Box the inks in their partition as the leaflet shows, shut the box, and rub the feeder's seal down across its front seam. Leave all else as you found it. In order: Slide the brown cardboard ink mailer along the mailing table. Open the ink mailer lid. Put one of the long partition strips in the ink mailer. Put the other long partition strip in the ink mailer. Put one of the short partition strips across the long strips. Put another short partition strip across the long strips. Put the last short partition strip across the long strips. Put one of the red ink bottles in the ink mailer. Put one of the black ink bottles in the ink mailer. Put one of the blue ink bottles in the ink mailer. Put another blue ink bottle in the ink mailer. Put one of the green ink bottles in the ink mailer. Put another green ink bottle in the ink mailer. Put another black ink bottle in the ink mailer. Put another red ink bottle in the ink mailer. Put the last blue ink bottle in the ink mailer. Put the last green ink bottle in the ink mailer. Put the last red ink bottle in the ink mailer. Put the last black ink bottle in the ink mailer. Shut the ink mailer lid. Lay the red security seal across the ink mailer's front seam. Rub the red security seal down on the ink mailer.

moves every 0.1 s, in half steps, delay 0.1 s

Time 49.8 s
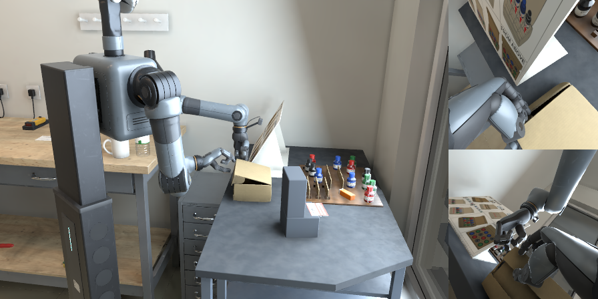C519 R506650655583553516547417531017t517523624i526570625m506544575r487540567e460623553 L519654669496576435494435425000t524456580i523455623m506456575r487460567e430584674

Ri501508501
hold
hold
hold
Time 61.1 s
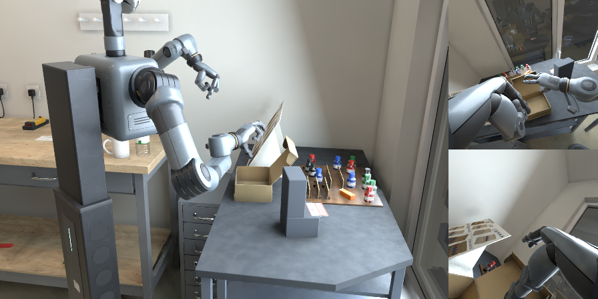C519 R529617629558563552537423552096t516487622i529606623m506607624r487540567e477602504 L484576647493595469401490491000t524456580i523453624m506456575r487460567e394572701

B502500527
R499498503 B503500538
R498500505 L498500505 B504500547
B505500555
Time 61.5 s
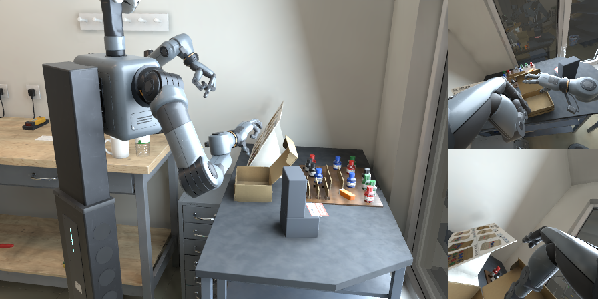C519 R525617640553563557532423555096t516487622i529606623m506607624r487540567e485603513 L478576654496595468402490483000t524456580i523453624m506456575r487460567e382572700

B505500562
B505500568
B506500573
R498498501 B506500577
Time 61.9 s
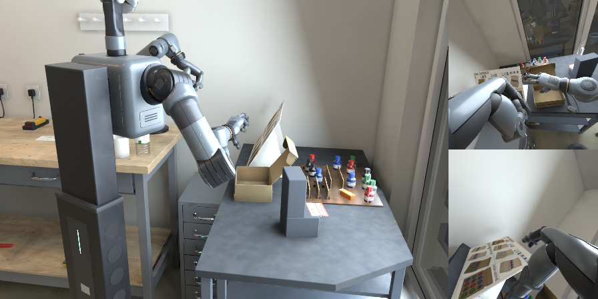C519 R513617664542563566521423560096t516487622i529606623m506607624r487540567e498603532 L464576669502595468407490465000t524456580i523453624m506456575r487460567e359572696

R499498503500498500500 B506500580
R498500501 B507501582
B507501582
L498500501 B507500580
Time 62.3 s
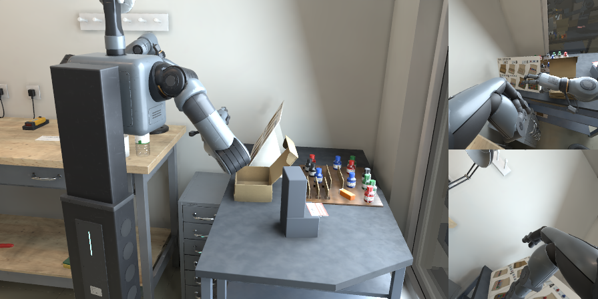C519 R487617693522563575503423564096t516487622i529606623m506607624r487540567e508603559 L439576685510595470420490441000t524456580i523453624m506456575r487460567e334572684

B506500576
B506500573
B505500568
L501500497 B505500561
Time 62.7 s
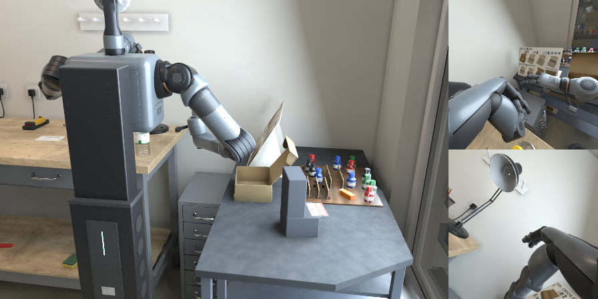C519 R462617711505563578490423563096t516487622i529606623m506607624r487540567e512603584 L417576692517595473434490425000t524456580i523453624m506456575r487460567e314573668

B504500553
R502498499 B504500544
B503500535
R504500499 B502500525
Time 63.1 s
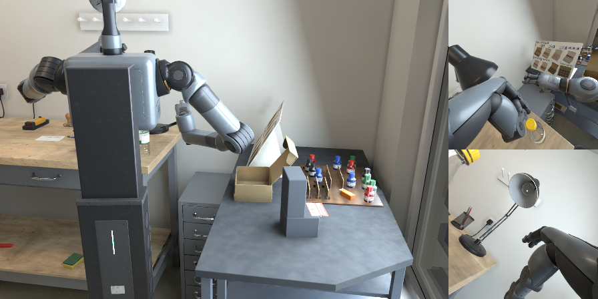C519 R446617718495563578482423561096t516487622i529606623m506607624r487540567e511602601 L403576694520595475444490417000t524456580i523453624m506456575r487460567e304573656

L503500501 B501500514
R504500499500502500500 L504498499
hold
L502500499
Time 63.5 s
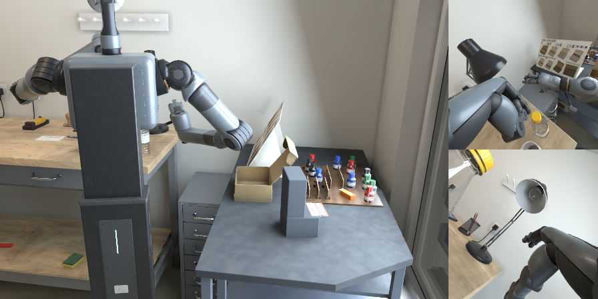C519 R441617720493563577480423561096t516487622i529606623m506607624r487540567e510603603 L399576694521595476448490415000t524456580i523453624m506456575r487460567e302572654

hold
hold
hold
hold
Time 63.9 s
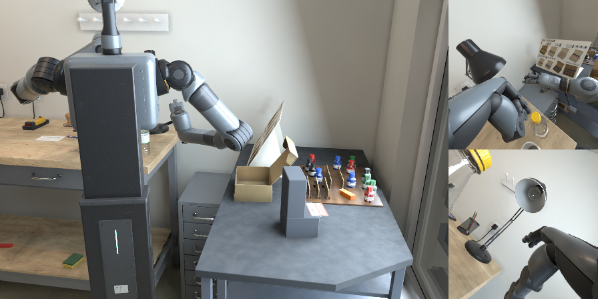C519 R441617720493563577480423561096t516487622i529606623m506607624r487540567e510603603 L400576694521595476447490415000t524456580i523453624m506456575r487460567e303572654

hold
hold
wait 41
B494500501
B483500501
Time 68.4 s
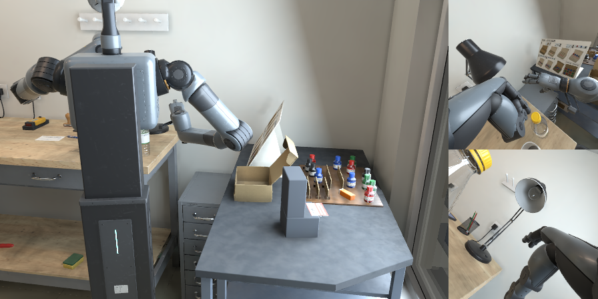C519 R441617720493563577480423561096t516487622i529606623m506607624r487540567e510603602 L400576694521595476448490415000t524456580i523453624m506456575r487460567e303572654

B471500501
B460500501
B451500502
B444500502
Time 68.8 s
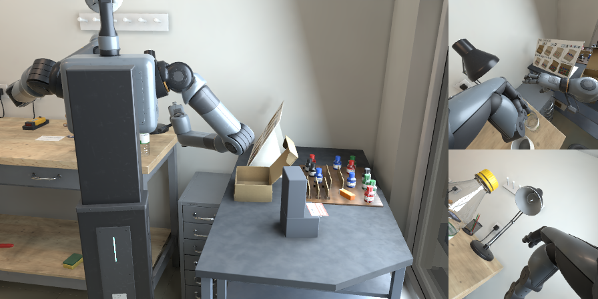C519 R442617704493563577480423561096t516487622i529606623m506607624r487540567e512603587 L401576678521595476448490415000t524456580i523453624m506456575r487460567e304573637

B438500502
B435500502
B435500503
B437500503
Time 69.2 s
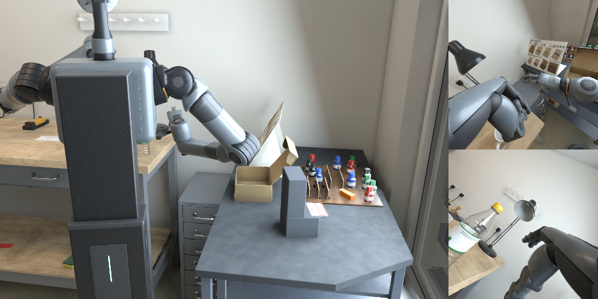C519 R445617676492563577479423560096t516487622i529606623m506607624r487540567e515603560 L403576650521595476448490415000t524456580i523453624m506456575r487460567e306573609

B441500503
B446500503
B454500502
B465500502
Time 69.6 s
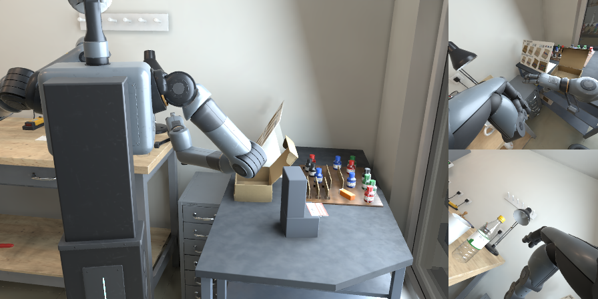C519 R446617653492563577479423560096t516487622i529606623m506607624r487540567e517603537 L405576626521595477449490414000t524456580i523453624m506456575r487460567e309573585

B476500501
B488500500
hold
hold
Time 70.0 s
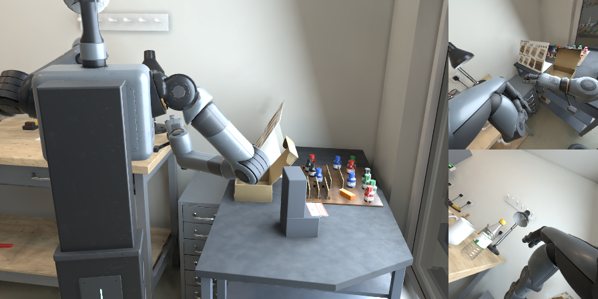C519 R447617646492563577479423560096t516487622i529606623m506607624r487540567e518603531 L406576620521595477449490414000t524456580i523453624m506456575r487460567e309573578

hold
hold
hold
hold
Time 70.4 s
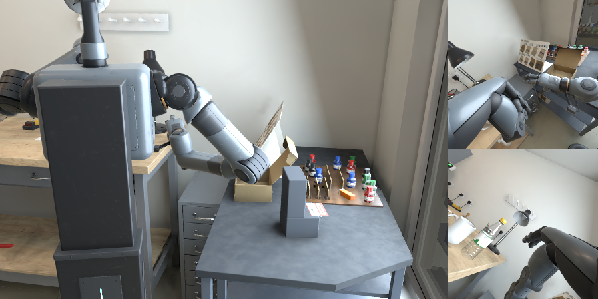C519 R447617647492563577479423560096t516487622i529606623m506607624r487540567e518603531 L406576620521595476449490414000t524456580i523453624m506456575r487460567e309573578

hold
hold
hold
hold
